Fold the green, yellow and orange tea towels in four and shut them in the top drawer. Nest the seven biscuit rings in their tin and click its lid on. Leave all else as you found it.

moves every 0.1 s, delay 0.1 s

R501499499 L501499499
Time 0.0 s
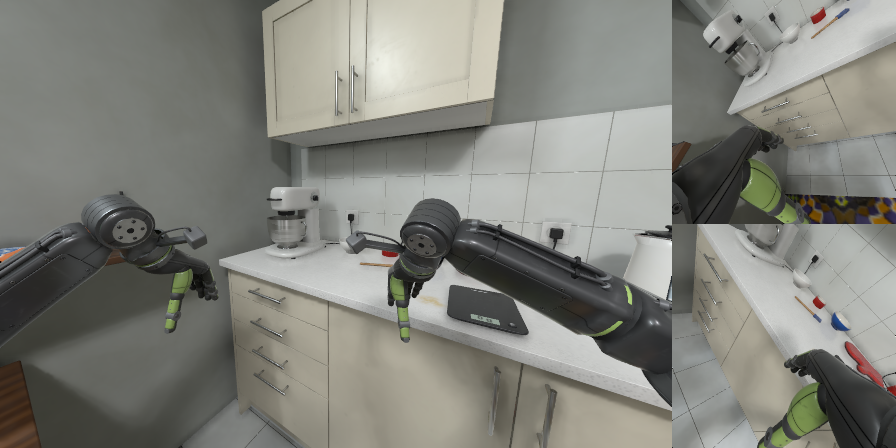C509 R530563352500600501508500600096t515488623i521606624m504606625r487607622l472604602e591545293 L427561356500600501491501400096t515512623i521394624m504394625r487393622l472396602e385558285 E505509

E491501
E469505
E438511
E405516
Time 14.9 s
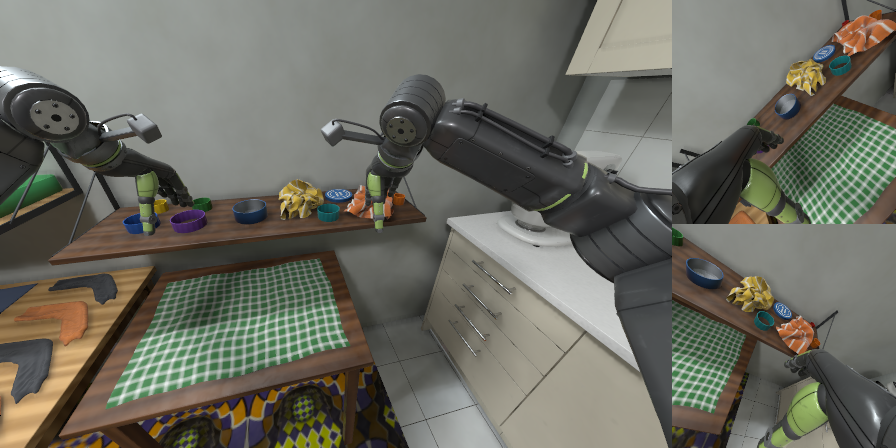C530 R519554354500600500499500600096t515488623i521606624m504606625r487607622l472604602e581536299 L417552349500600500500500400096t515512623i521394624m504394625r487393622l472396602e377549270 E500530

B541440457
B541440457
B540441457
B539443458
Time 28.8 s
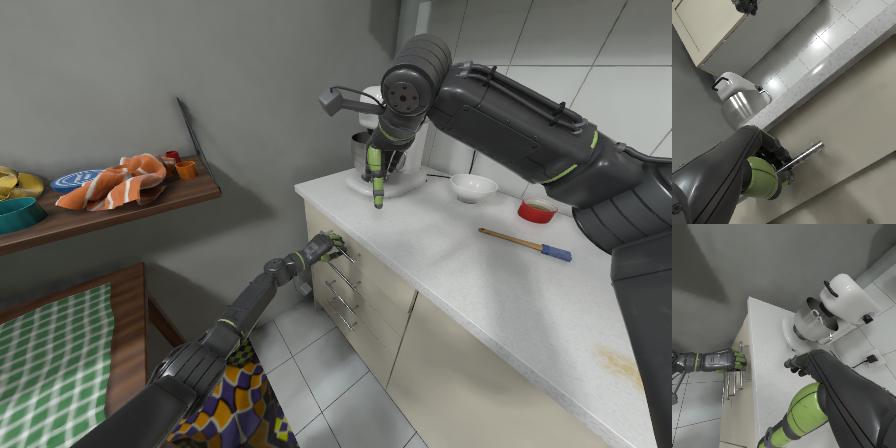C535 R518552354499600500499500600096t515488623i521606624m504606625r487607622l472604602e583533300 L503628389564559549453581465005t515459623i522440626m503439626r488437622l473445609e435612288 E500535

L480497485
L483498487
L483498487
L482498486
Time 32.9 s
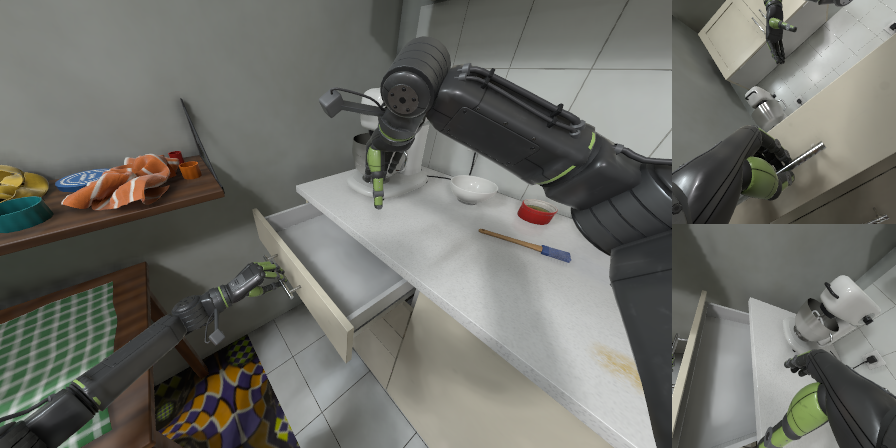C535 R519552355500600500499500600096t515488623i521606624m504606625r487607622l472604602e585534301 L459628359565558549453581465004t515460624i522442626m504440625r488439622l473446608e390607260 E500535

L495498495
L495498495
L495498495e499502495
L494497495e499503495
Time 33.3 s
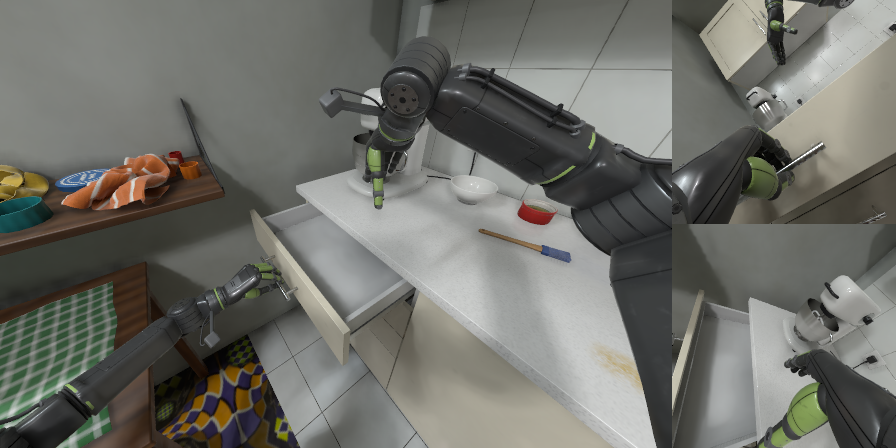C535 R519552355500600500499500600096t515488623i521606624m504606625r487607622l472604602e585534301 L457628357565558549453581465004t515460624i522442626m504440625r488439622l473446608e389607258 E500535

L494497495
L494497495
L495498495
L495498495
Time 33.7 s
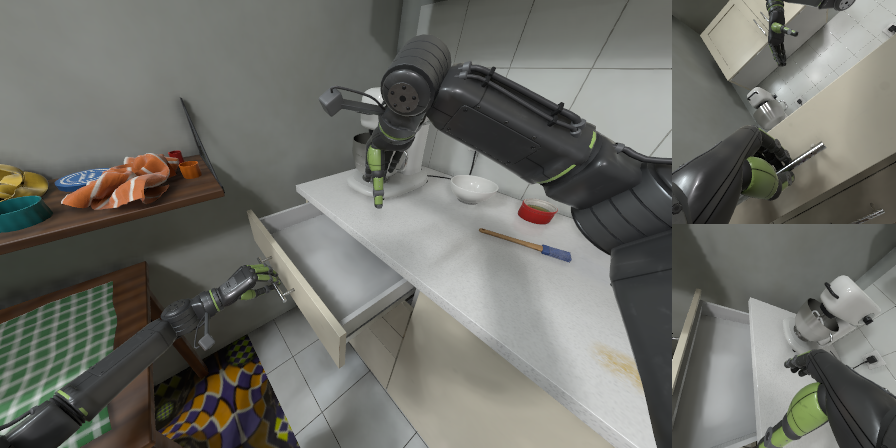C535 R519552355500600500499500600096t515488623i521606624m504606625r487607622l472604602e585534301 L455628356564559549453581465004t515460624i522442626m504440625r488439622l473446608e388607256 E500535

L495497495
L494497495e500502495
L494497495
L495497495
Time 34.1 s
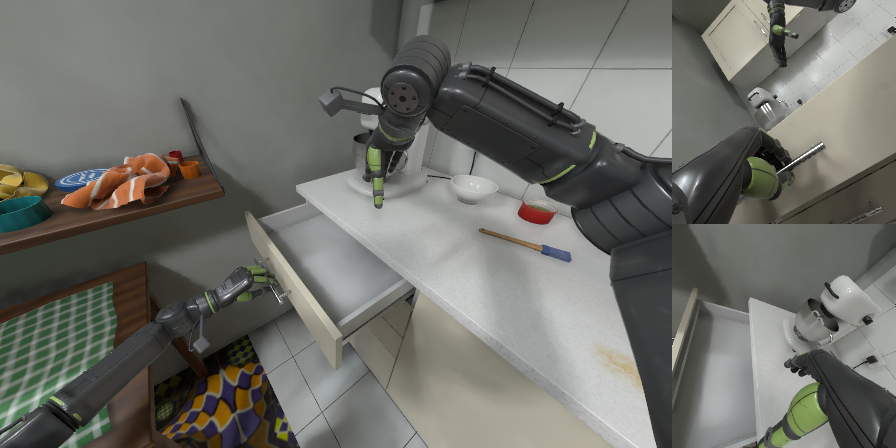C535 R519552355500600500499500600096t515488623i521606624m504606625r487607622l472604602e585534301 L453628354565559549453581465004t515460624i522442626m504440625r488439622l473446608e387608254 E500535

L495497495
L495497495
L495497495
L495497495e501502495
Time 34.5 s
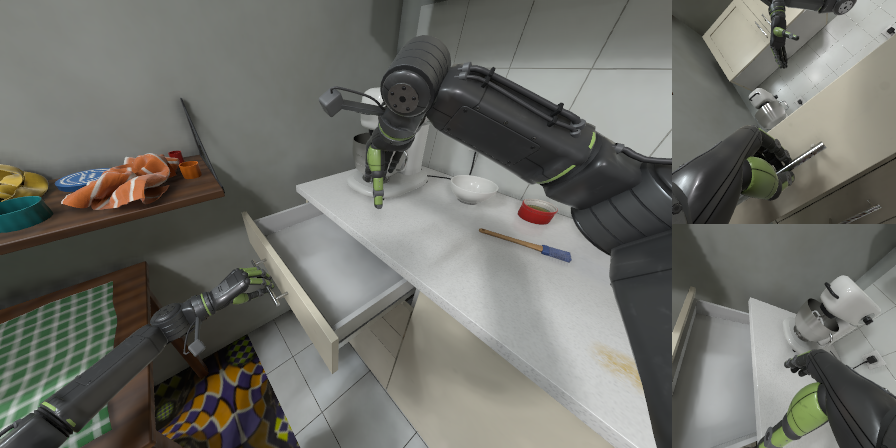C535 R519552355500600500499500600096t515488623i521606624m504606625r487607622l472604602e585534301 L451628353564559549453581465004t515460624i522442626m504440625r488439622l473446608e387608252 E500535

L494497495
L494497495
L495497495
L495497496
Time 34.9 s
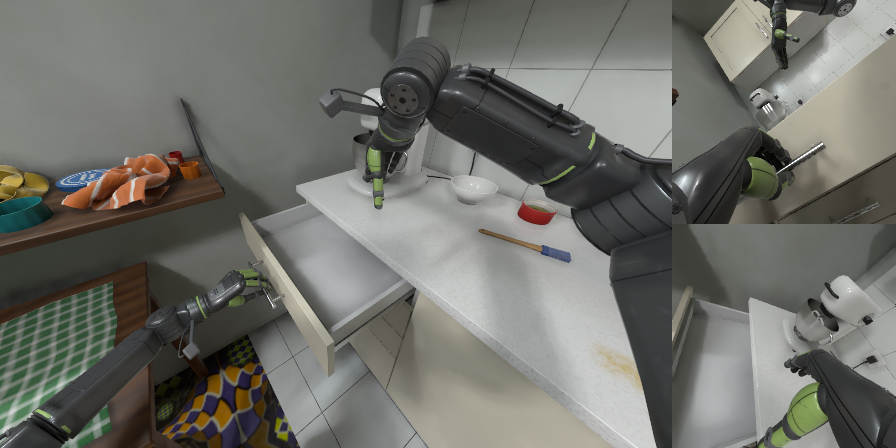C535 R519552355500600500499500600096t515488623i521606624m504606625r487607622l472604602e585534301 L449629352564559549453581465004t515460624i522442626m504440625r488439622l473446608e387608250 E500535

L495497495e500502496
L494497495
L494497495
L494497495
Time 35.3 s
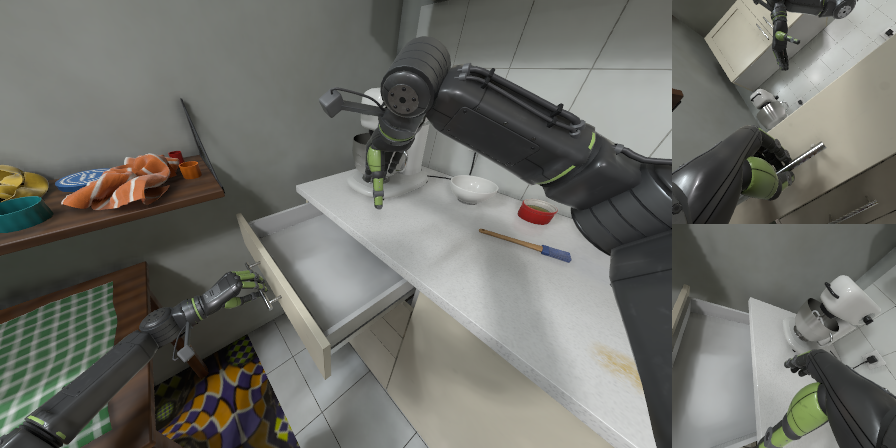C535 R519552355500600500499500600096t515488623i521606624m504606625r487607622l472604602e585534301 L447629350564559549453581465004t515460624i522442626m504440625r488439622l473446608e386609248 E500535

L495497495
L495497495e500502496
L494497495e501503496
L494497495
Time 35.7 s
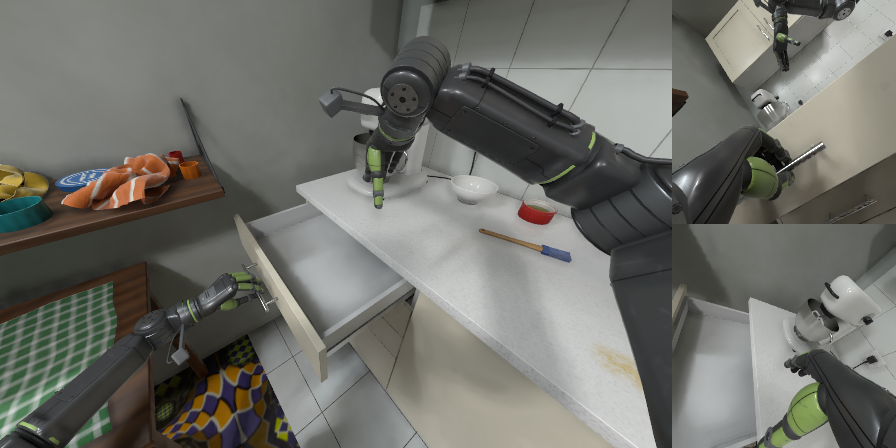C535 R519552355500600500499500600096t515488623i521606624m504606625r487607622l472604602e585534301 L445628349564559549453581465004t515460624i522442626m504440625r488439622l473446608e386609247 E500535

L495497495
L495497496
L495497496
L494497495e501502496
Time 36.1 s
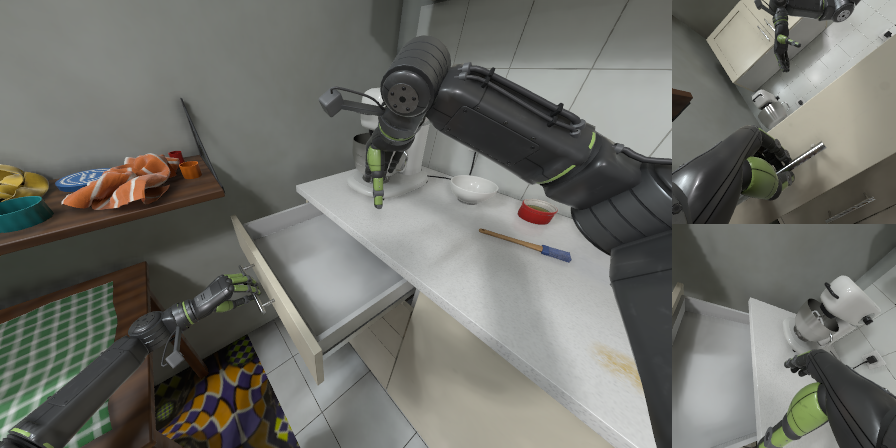C535 R519552355500600500499500600096t515488623i521606624m504606625r487607622l472604602e585534301 L443629348564559549453581465004t515460624i522442626m504440625r488439622l473446608e386609245 E500535

L494497495
L494497495
L494497495
L494497495
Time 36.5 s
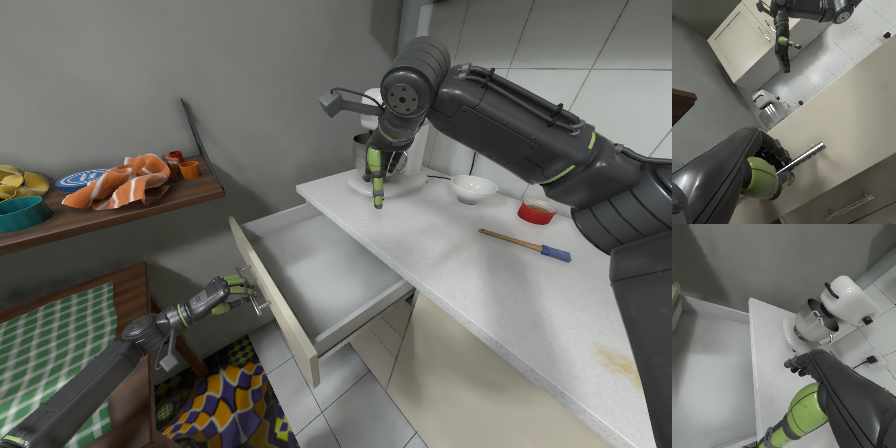C535 R519552355500600500499500600096t515488623i521606624m504606625r487607622l472604602e585534301 L441629346564559549453581465004t515460624i522442626m504440625r488439622l473446608e386610243 E500535

L495497495e501502496
L495497496e502503496
L495497496e501502497
L494497495
